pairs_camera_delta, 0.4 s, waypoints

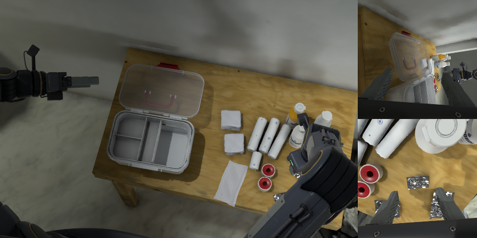R 338 126 1548, 3 34 94, 93 -35 10, 61. L -238 -99 1544, 92 -5 39, 39 -3 -92, 80. Camera 1568, -3 -35 -94

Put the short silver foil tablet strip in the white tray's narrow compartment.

R: position x=+2 y=+14 z=+48 rotation rx=-0.2 ry=-1.0 rz=-2.6 | L: position x=+1 y=+0 z=-1
